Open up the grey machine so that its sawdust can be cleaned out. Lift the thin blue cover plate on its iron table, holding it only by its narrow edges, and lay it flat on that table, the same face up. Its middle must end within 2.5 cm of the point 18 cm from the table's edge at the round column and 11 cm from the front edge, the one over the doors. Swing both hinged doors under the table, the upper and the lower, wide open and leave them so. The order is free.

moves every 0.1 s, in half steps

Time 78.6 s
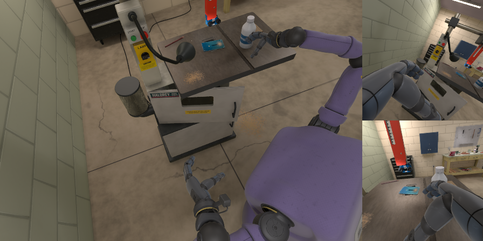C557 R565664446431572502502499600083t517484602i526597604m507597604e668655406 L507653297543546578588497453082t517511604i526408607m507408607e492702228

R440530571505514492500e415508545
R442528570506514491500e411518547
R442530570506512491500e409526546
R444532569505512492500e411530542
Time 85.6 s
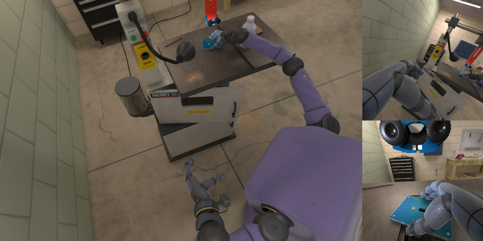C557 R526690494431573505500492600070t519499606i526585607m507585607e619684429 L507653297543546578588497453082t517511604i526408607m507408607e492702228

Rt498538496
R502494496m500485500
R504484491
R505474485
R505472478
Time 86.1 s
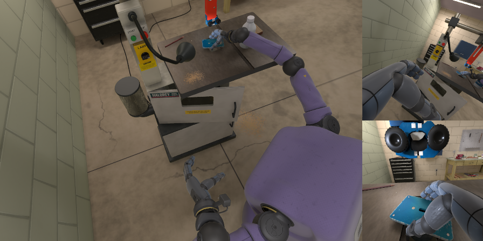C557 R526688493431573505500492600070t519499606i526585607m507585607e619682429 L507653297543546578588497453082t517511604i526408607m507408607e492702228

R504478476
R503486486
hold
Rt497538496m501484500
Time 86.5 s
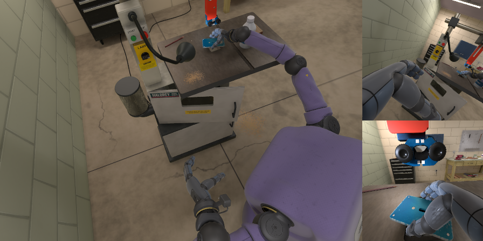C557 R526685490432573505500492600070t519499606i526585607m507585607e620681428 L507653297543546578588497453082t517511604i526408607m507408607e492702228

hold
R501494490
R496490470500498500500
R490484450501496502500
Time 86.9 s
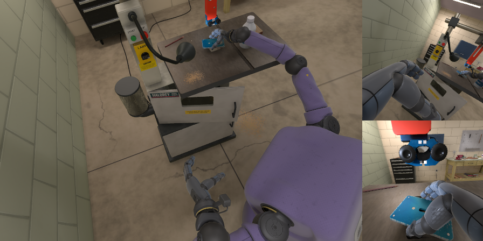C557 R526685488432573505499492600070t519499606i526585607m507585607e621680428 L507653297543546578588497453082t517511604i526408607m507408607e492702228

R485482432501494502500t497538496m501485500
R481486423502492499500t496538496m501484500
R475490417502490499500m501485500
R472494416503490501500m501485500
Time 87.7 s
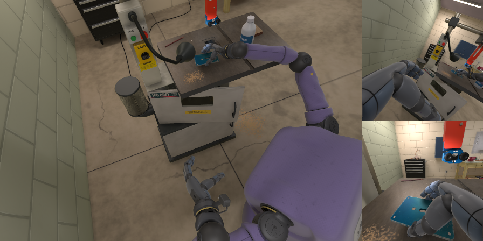C557 R514683453431573497485490598070t516499606i526585607m507585607e622674425 L507653297543546578588497453082t517511604i526408607m507408607e492702229

R485516453m501485500
R494526478500496500500m501484500
R500528493m501484500
R503522498m501485500
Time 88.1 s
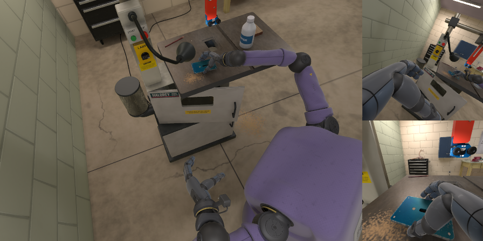C557 R511688446431573496482489598070t516499606i526585607m507585607e622674425 L507653297543546578588497453082t517511604i526408607m507408607e492702229

Rm501485500
R502504499m501484500
Rm501484500
Rt497538496m501484500
Rt497525499i500482499m501490500
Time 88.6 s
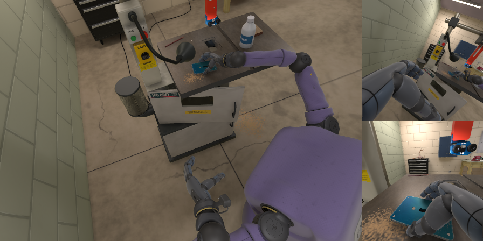C557 R512689446431572495482489598070t518499606i526585607m507585607e622675426 L507653297543546578588497453082t517511604i526408607m507408607e492702229

R500498500t499506500i500496500m500498500
R500494500t500498500i500502500m500502500
Rt500497500i500504500m500504500
Rt500494499i500506500m500507500
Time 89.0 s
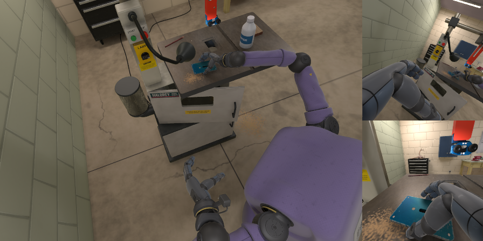C557 R511689446431573495482490598076t518496606i526587607m507587607e622675426 L507653297543546578588497453082t517511604i526408607m507408607e492702229

Rt500487495i500510497m500512496
Rt499489496m500509497
Rm500505498
hold
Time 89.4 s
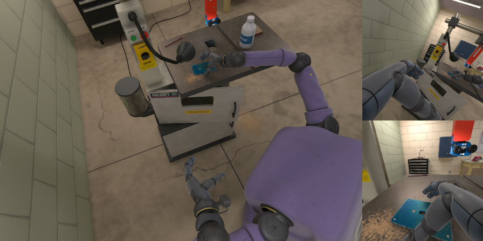C557 R511688446431573496482489598083t517485602i526596604m507596604e622675425 L507653297543546578588497453082t517511604i526408607m507408607e492702229

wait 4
R503498501
hold
hold
R505478497492494498500t500502501i500498501m500498501
R511458491486486497500t500512504i500488503m500488503
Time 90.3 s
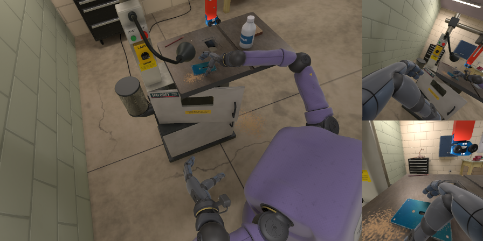C557 R512687446432573492480492598083t517484602i526597604m507597604e622674425 L507653297543546578588497453082t517511604i526408607m507408607e492702229

R538454482495484496500t500512504
R568460477504486495500t500510503i500490502m500490502
R589468474510486497500t500505501i500487500m500487500e573504516
R597478471512486497500i500489500m500489500e584516519
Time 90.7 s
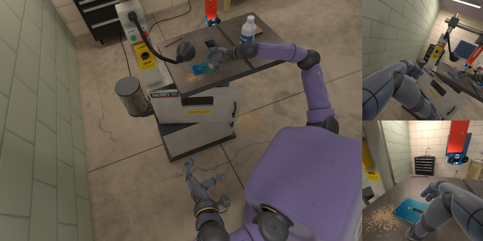C557 R524679441436575486469492595072t517496606i526583607m507583607e634673427 L507653297543546578588497453082t517511604i526408607m507408607e492702229

R602486471513486499500t500502500i500491500m500491500
R601490469512486500500t500505500
R601496469512484500500t500505500
R602502468512484500500t500505500
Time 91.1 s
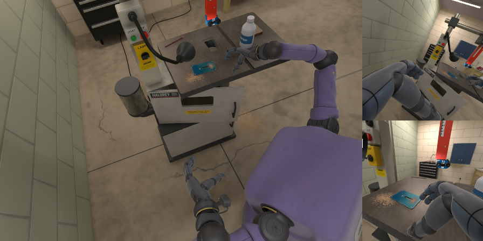C557 R544677436437577487461483590060t517499606i526575607m507575607e655679429 L507653297543546578588497453082t517511604i526408607m507408607e492702229

R602510468511484503500t500505500
R601516469509484504500t500502500
R599524470509484504500t500508500i500494499m500497499
R597530471509482506500t500503500i500499500m500499500
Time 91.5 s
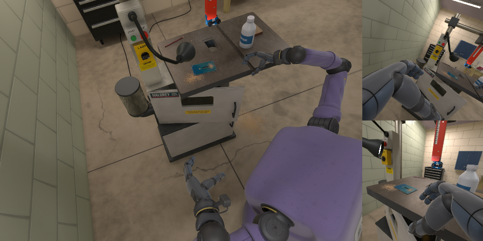C557 R569681429437576486450473582053t517505606i526574607m507574607e675693428 L507653297543546578588497453082t517511604i526408607m507408607e492702229

R593540476510482508500t500509500i500494499m500497499
R590548478510482508500t500499500i500502500m500502500
R584558484508482509500
R576570491506482510500e561620439
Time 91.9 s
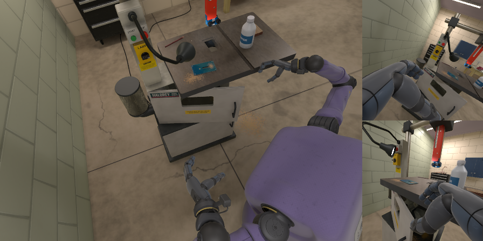C557 R588692424433573482441464572049t517508606i526573606m507573606e691718421 L507653297543546578588497453082t517511604i526408607m507408607e492702229

R563584499506482510500
R546592510507482512500
R524596520506484513500
R506598529505486511500
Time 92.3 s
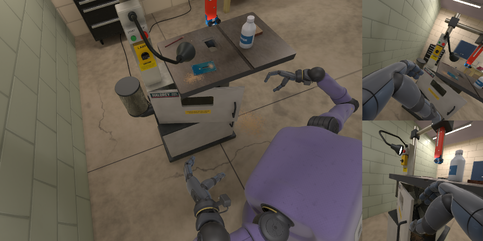C557 R598712426429567476436455563051t517507606i526574606m507574606e700742404 L507653297543546578588497453082t517511604i526408607m507408607e492703229

R490596534506488510500
R476592538506490510500
R465588538505490509500
R455586537504490507500
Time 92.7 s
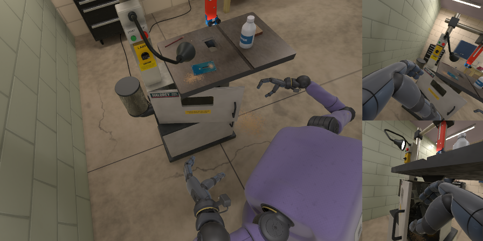C557 R593733435426562472435448556052t517507606i526574606m507574606e698751399 L507653297543546578588497453082t517511604i526408607m507408607e492703229

R444582534505490504500
R438576533507490503500
R432570530505490501500
R426566524505490501500
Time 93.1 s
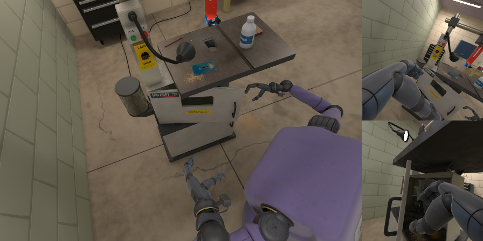C557 R580750443427560469433444549052t517507606i526574606m507574606e687756407 L507653297543546578588497453082t517511604i526408607m507408607e492703229

R419562521507490500500
R416556516506490499500
R410550510507488496500
R407542505509486495500
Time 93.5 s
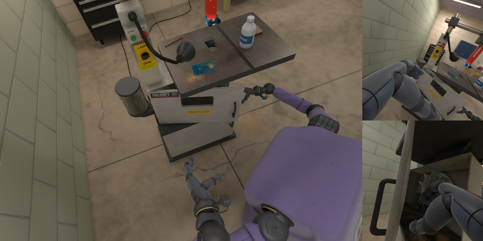C557 R561763447430563466429442540052t517507606i526574606m507574606e669763414 L507653297543546578588497453082t517511604i526408607m507408607e492702229

R417532499509488495500
R436520495509492495500
R465508496505496497500
R490500499502498499500
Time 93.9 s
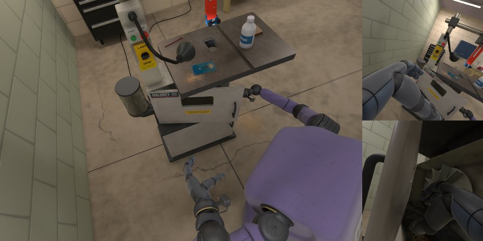C557 R547769447435567465424443532052t517507606i526574606m507574606e654766417 L507653297543546578588497453082t517511604i526408607m507408607e492702229

hold
hold
R505496474e513498499
R509494450501498502500
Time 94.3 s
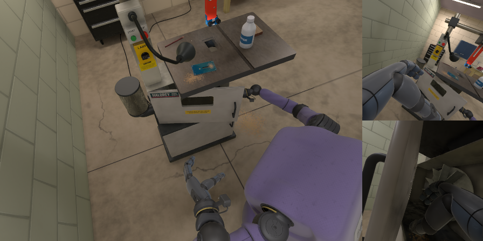C557 R547769445435567464424443532052t517507606i526574606m507574606e655765417 L507653297543546578588497453082t517511604i526408607m507408607e492702229

R513494436503496501500
R512496432503496501500
R509496422504494502500
R504494418505492501500
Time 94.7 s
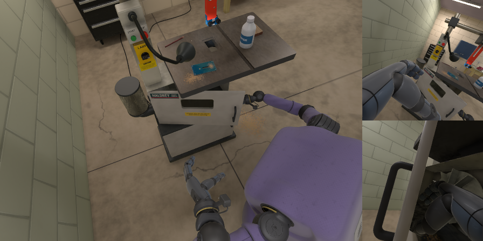C557 R549769430435567464424442528051t516507606i526574606m507574606e663765415 L507653297543546578588497453082t517511604i526408607m507408607e492702229

R494496410505490501500
R486496403507488503500
R477492397509486504500
R469490399509486504500
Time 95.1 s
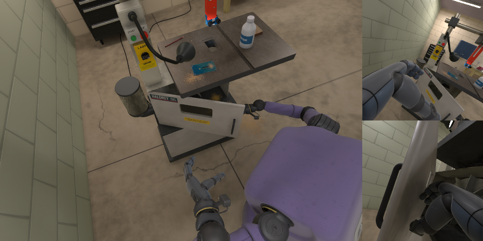C557 R546769409438569462422440518052t517507606i526574606m507574606e663767413 L507653297543546578588497453082t517511604i526408607m507408607e492702229

R461486402509484504500
R455484403509484504500
R452484405508486502500
R448482407507488500500
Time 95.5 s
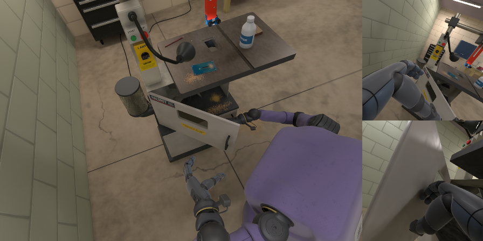C557 R536767388441570460422437505052t517507606i526574606m507574606e650775408 L507653297543546578588497453082t517511604i526408607m507408607e492702229

R443480410505490501500
R439478415504492500500
R434478418503494498500
R432478422503496498500
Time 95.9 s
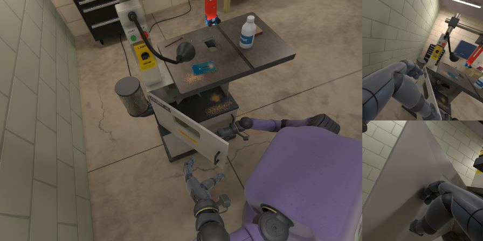C557 R524763371443572459422438499052t517507606i526574606m507574606e629780399 L507653297543546578588497453082t517511604i526408607m507408607e492702229

R428478424501500497500e407496458
R426478428501502497500e409478478
R423478432501504497500e410470480
R419478437501506497500
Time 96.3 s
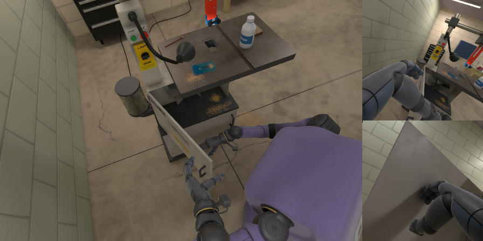C557 R508759355445573460420439498052t517507606i526574606m507574606e609777392 L507653297543546578588497453082t517511604i526408607m507408607e492702229

R416476439501506497500
R416478443500506496500e415454468
R418480449500506496500e417436494
R420480457501506497500e423428497
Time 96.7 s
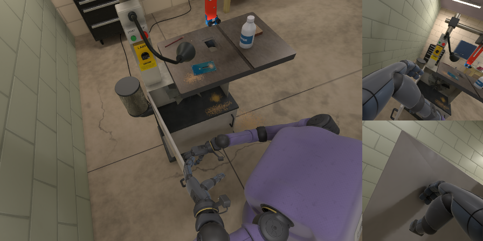C557 R488756342446575462418442502052t517507606i526574606m507574606e590767385 L507653297543546578588497453082t517511604i526408607m507408607e492702229

R426480463501504497500e431426490
R431482467501504497500e439426484
R435484474501504497500e445426479
R442486477499504498500e450428476
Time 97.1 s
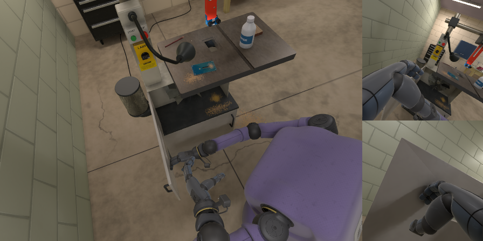C557 R469752334447577464417445505051t517507606i526574606m507574606e576751381 L507653297543546578588497453082t517511604i526408607m507408607e492702229

R448486480500504500500e459432471
R453488484502504499500e465436465
R458488488501504497500e470440462
R463490490e473444460
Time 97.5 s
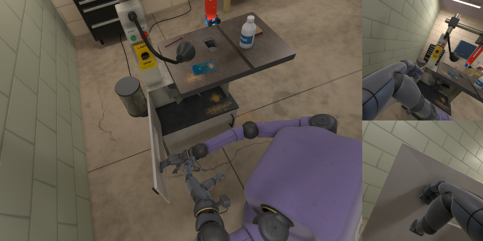C557 R459750330447578466416446507052t517507606i526574606m507574606e568737374 L507653297543546578588497453082t517511604i526408607m507408607e492702229

R481490495500502500500e485464472
R497492499e495488489
hold
hold
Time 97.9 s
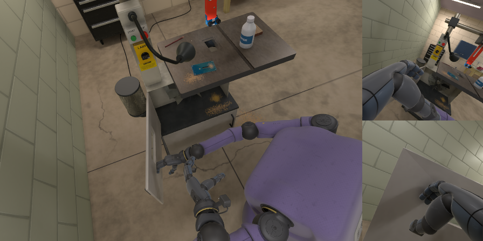C557 R455749329447578466416446508052t517507606i526574606m507574606e566732371 L507653297543546578588497453082t517511604i526408607m507408607e492702229

hold
hold
hold
R507496500
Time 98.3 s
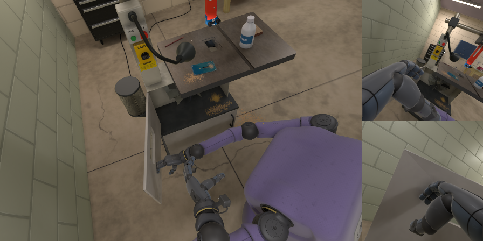C557 R455749329447578466416446508052t517507606i526574606m507574606e566732371 L507653297543546578588497453082t517511604i526408607m507408607e492702229

hold
hold
hold
R518514522496500500500e509512530 L494522509500496504500
R532534546488498500500e521524565 L483550518501492506500
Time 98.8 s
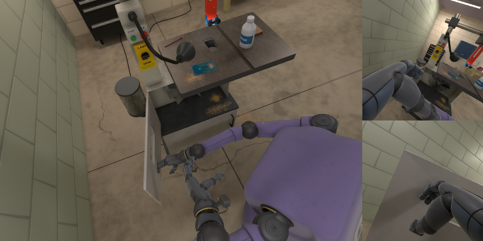C557 R456749329447578466416446508052t517507606i526574606m507574606e567734375 L507654297543546578588498453082t517511604i526408607m507408607e492704227

R544552565484498500500e532532584 L474572527499490505500
R553556571481500500500e543538586 L469582530497488507500
R560558571481502500500e554552577 L466586532497486507500e534542444
R563558569481504500500 L463586532496486505500e534534449
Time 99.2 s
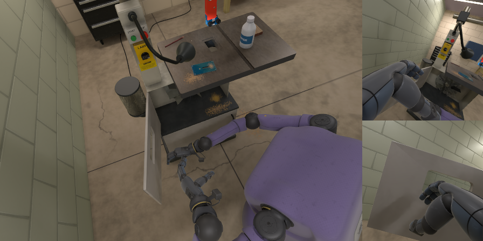C557 R467763346446572456416448516052t517507606i526574606m507574606e577743393 L498673304532549581593502462082t517511604i526408607m507408607e498714216

R565556568482506501500 L462586530493488504500e527530463
R565556568484508500500 L462588530493488504500e518530480
R566556566484508500500 L461590528493488504500
R567554564484510500500 L461590524491486505500
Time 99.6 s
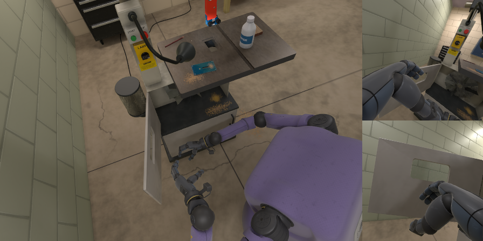C557 R481775361443566450418450527052t517507606i526574606m507574606e594759403 L489693311523554581596504471082t517511604i526408607m507408607e503721210

R571554562484512500500 L461592517491486505500
R573554563486514499500 L462594511492488507500
R573552563486514499500 L465596507492486507500
R572550561487516498500 L467596504491486508500
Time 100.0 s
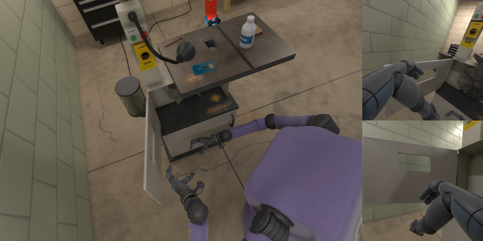C557 R497788375438560449421454541052t517507606i526574606m507574606e614771406 L480714314512559580598507480082t517511604i526408607m507408607e505731210

R574550560486518497500 L468596498492486510500
R576550559488518496500 L470598493492486510500
R577550558488520496500 L475596490492484510500
R579548557488522496500 L480596486494484509500
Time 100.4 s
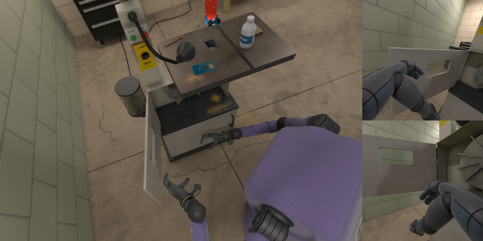C557 R513799388433558453427461556052t517507606i526574606m507574606e633778403 L473736313499565576599513490082t517511604i526408607m507408607e512745210

R579548557489522493500 L487598482495482510500
R579546557490522492500 L493600481493480511500
R580546554490524492500 L503598477492480510500
R583544552490526492500e567508468 L512596474492478510500
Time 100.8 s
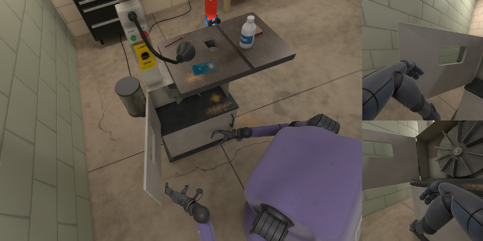C557 R531810400429558460436470570052t517507606i526574606m507574606e650782397 L471759308484568572598520503082t517511604i526408607m507408607e525760210

R585544551491526489500 L524592469492474510500
R583542552491526489500 L534588468494472509500e603562515
R585542551491528489500 L545586466492472510500e612554519
R584538550491528489500 L549582465489472509500e619546526
